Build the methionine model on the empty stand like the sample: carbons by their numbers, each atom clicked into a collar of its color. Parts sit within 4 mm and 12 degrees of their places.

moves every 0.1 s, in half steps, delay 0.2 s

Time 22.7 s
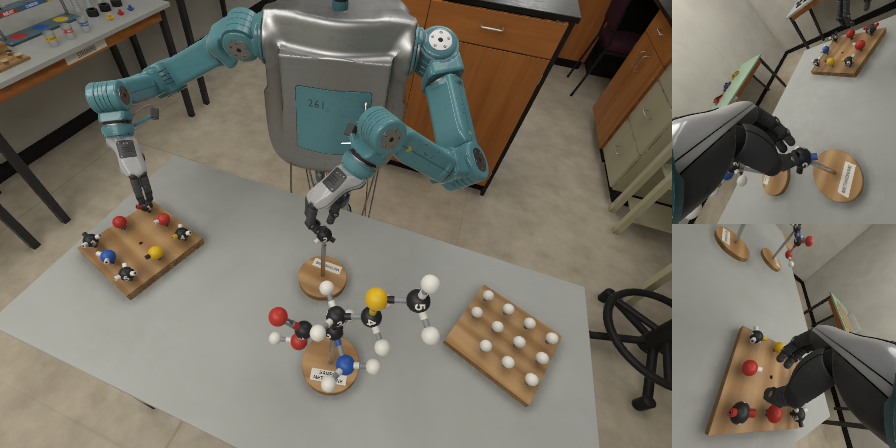C550 R389656408482598498546507411043t515517625i524575625m507576626e386627495 L504633367500600500582500557011t515467624i524440625m506440626e581622402

R490552518504496522500
R493538510503498514500
R498518503
hold
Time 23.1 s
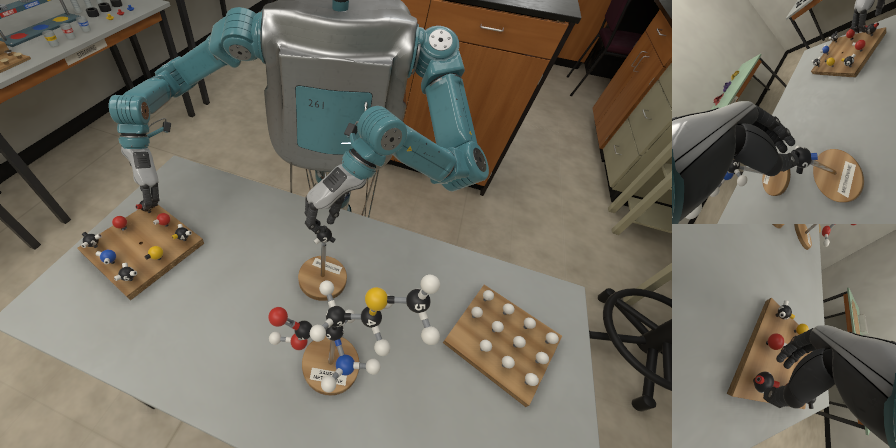C550 R384668414463593499548518414043t515517625i524575625m507576626e390631503 L504633367500600500582500557011t515467624i524440625m506440626e581622402

hold
hold
hold
R496512499 L502514501
R491524499 L503526499
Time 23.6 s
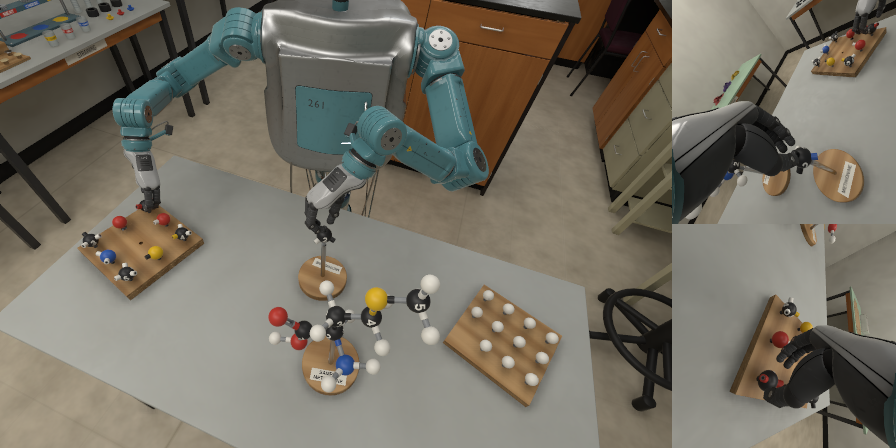C550 R384669415461592499547519414043t515517625i524575625m507576626e391631504 L504633367500600500582500557011t515467624i524440625m506440626e581622402

R488530499 L501526498
R488526499 L501516498
R493516500 L500508500
L500504500500502500500
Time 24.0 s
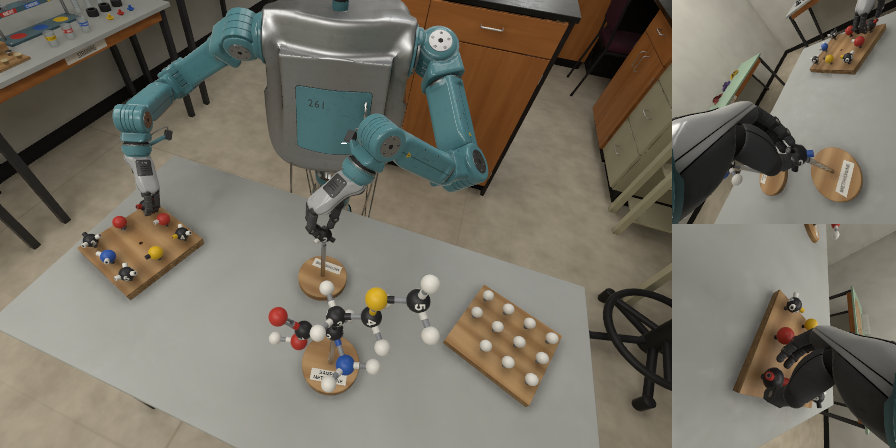C550 R383674414461592499547519414043t515517625i524575625m507576626e391632504 L505637367500600500582500557012t515467624i524440625m506440625e582624404

Lm501501500
L502504501
Lt500499500
hold
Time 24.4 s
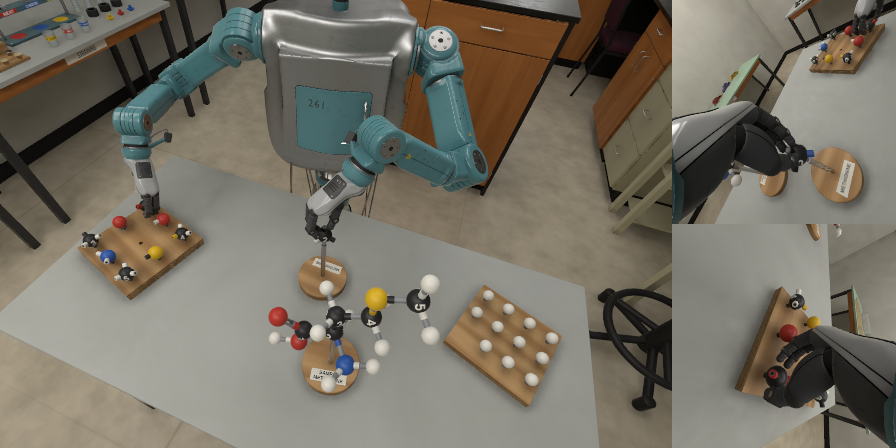C550 R382675414461592499547519414043t515517625i524575625m507576626e392633504 L505637367500600500582500557012t515467624i524440625m506440625e582625404

hold
R497502501t500506500i499496501m500494500
R497506501i499490501 L499508502
Ri500495500m500494500
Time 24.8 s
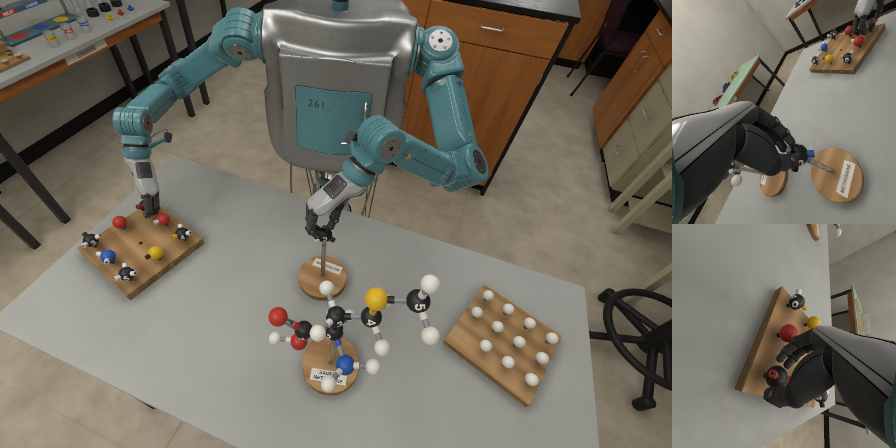C550 R382675414461592499547519414043t515518625i524575625m507576626e392633504 L505637367500600500582500557012t515467624i524440625m507440625e582625404

Rt500505500i500494500m500494500
Rt500505500 L502506501t500498500m499502499
Rt500503499i500496499m500499499
Rt500507498i500496498m499498498 Lt501498500
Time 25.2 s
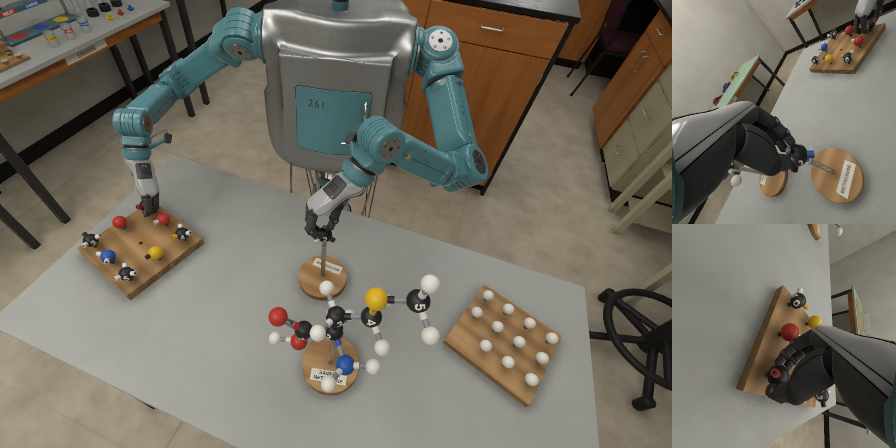C550 R382676414461592499547519414030t516523625i524568626m507568626e392633504 L505637367500600500582500557012t515467624i524440625m507439626e582625404

Rt500508498i499496498m499497498
Rt500509498i499495499m500496499
hold
hold
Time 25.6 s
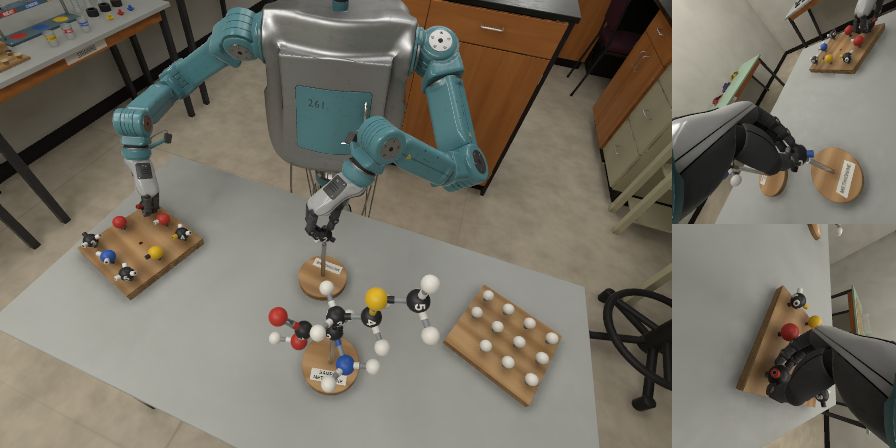C550 R382676414461592499547519414028t515524624i524567625m506568625e392633504 L505637367500600500583500556012t515466625i524440625m506439625e582625404

Rt501508499 Lm501503499
hold
hold
L499504502500496500500
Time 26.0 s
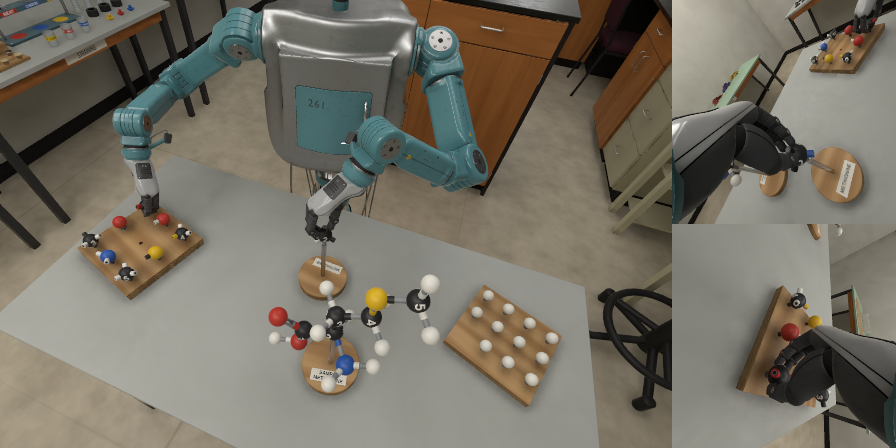C550 R382676414461592499547519414028t515524624i524567626m507568625e392633504 L505637367500600500583500556012t515466625i524440625m506439625e583625404

L501506503502492501500
L501506503t500498499
L502506501501496498500m499503499
hold
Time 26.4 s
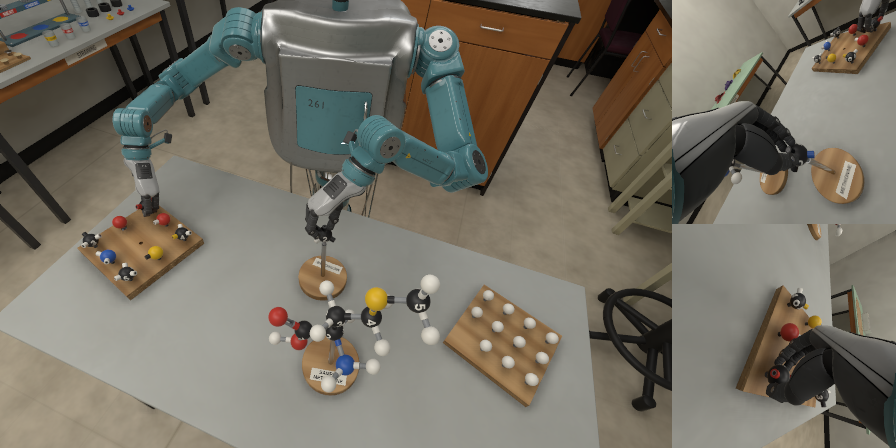C550 R382676414461592499547519414028t515524625i524567625m507568625e392633504 L505637367499600500581501559012t515467625i524440625m507440625e582625404

hold
hold
hold
L499504502502498501500t501497500m500504500
L499504502502496501500
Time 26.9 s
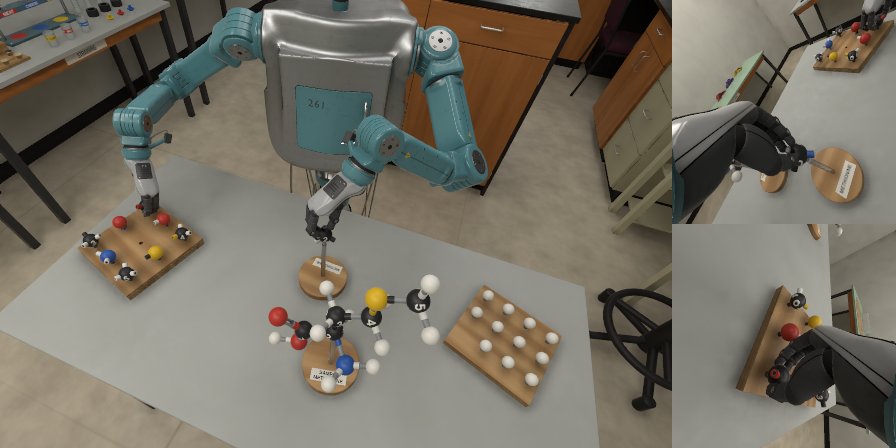C550 R382676414461592499547519414028t515524625i524567625m507568625e392633504 L505637367500600500580500560012t515467624i524440625m506440625e582625404

L500506500501496498500
L502506501501498498500t501497499m500503499
hold
L501506503
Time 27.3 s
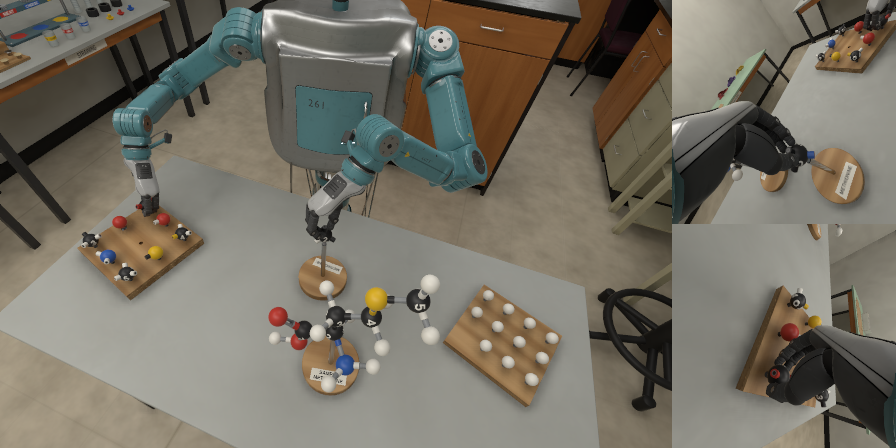C550 R382676414461592499547519414028t515524625i524567625m507568625e392633504 L505637367500600500579500562012t515467625i524440625m506440626e582625404

hold
Lt501496499
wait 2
Rt502508498 L501510503
L501514503m500503498
L501518503
L501522503
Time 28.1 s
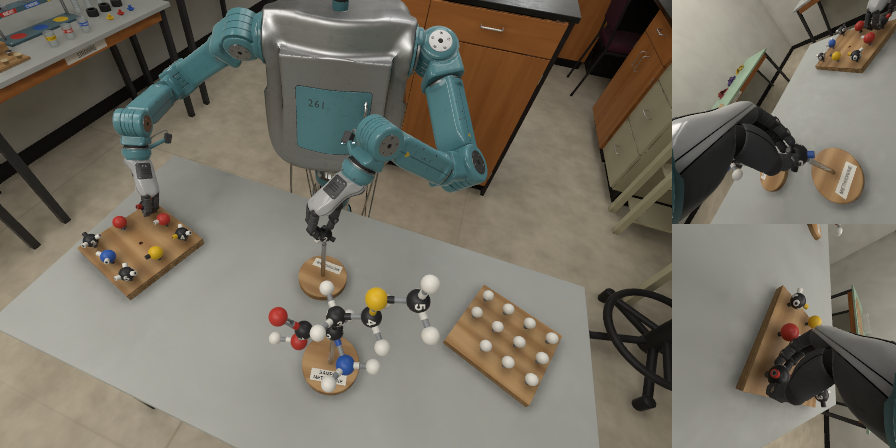C550 R382676414461592499547519414028t515524625i524567626m507568625e392633504 L505637367500600499578501562012t515467624i524440625m506440626e582625404

L501526503
L501528503
L501530503t501497499m500501500
L502534501t501493498i499503499m500502500
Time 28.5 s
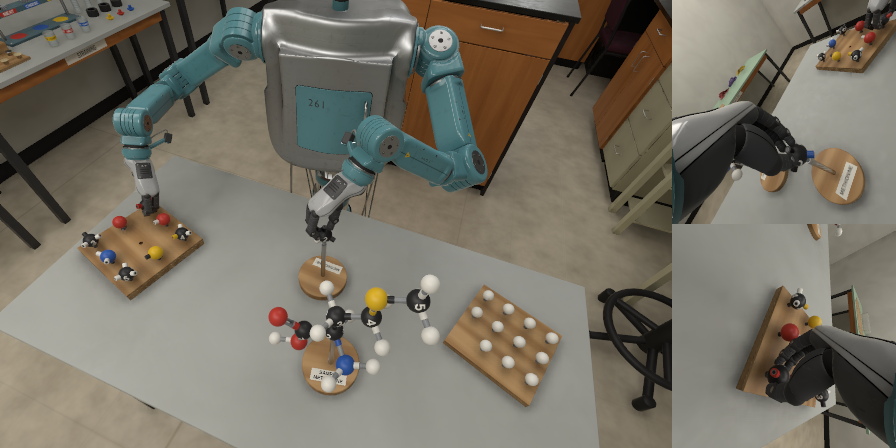C550 R382676415461592499547519414028t516524624i524567626m507568625e392633504 L505638367499600499578501562012t515467624i524440625m506440624e582626405

Lm500502500
hold
Lt501494499
hold
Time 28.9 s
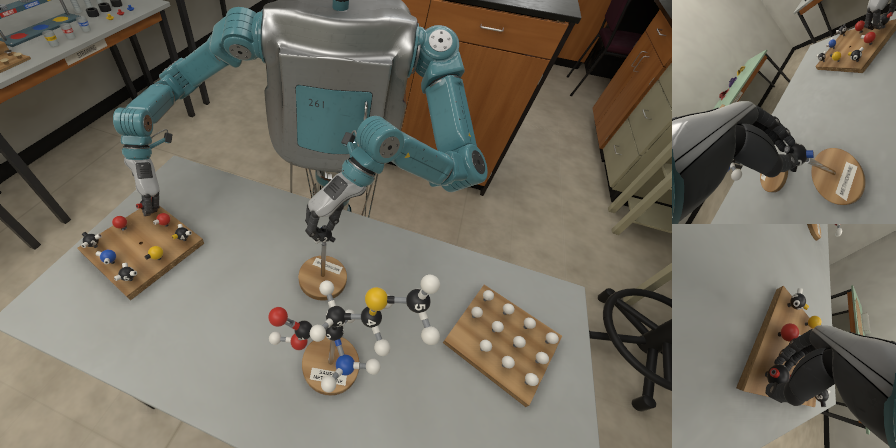C550 R382676415461592499547519414028t516524624i524567626m507568625e392633504 L505638367499600499579502562012t515466623i524440625m506438625e583626405

hold
L502534501
L502536501
L502538501
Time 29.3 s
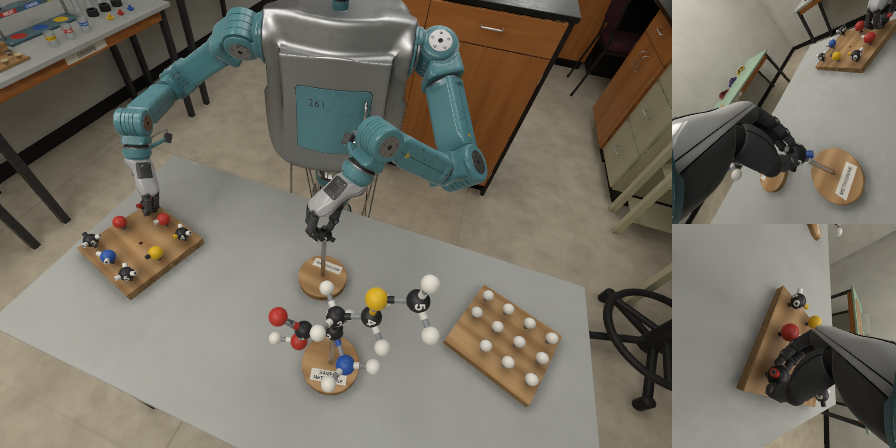C550 R382676415461592499547519414028t516524624i524567626m507568625e392633504 L505638367499600499579502562012t514466623i523440625m506438625e583626405

L502540501
hold
hold
hold
